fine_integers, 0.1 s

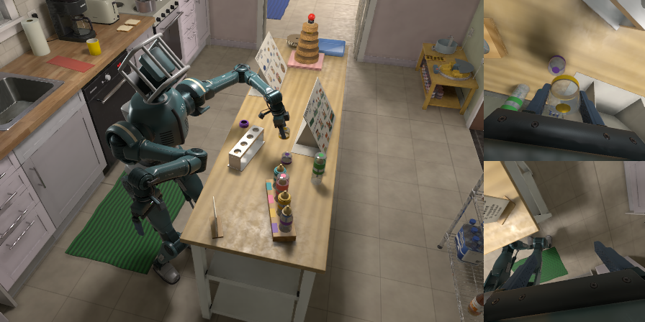R 349 -394 254, 0 -1 -100, 16 -99 1, 110. L 443 428 164, 27 12 -95, -41 91 0, 54. Base. Camera 1091 -897 1297, -42 61 -67, 83 56 0
34950,-39447,25395,31220,2591,11,11000,44257,42807,16420,-5892,27834,923,5372,0,0,0

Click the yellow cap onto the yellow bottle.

34950,-39456,25379,31226,2591,13,11000,46673,38072,17921,-5159,27966,812,5137,5,-10,-2
